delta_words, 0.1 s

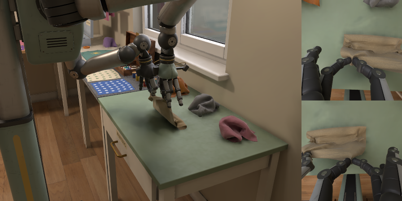R 57 427 1052, -3 100 2, 41 3 -91, 0, tips 0 -10 144, 23 88 141, 0 8 145, -23 78 145. L 2 463 1188, 18 98 7, 41 -1 -91, 0, tips 0 10 144, 23 -77 145, 0 -8 145, -23 -88 140. Base. Camera 1327, 0 39 92, 100 1 0

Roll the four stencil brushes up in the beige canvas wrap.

R right 16 up 2 away 7 tipnear 1 tipleft 1 open 1t500503499i500500499m500495498r500500500 L right 11 away 5 tipright 1t500496498i500500500m500506498r500500500 B500500500
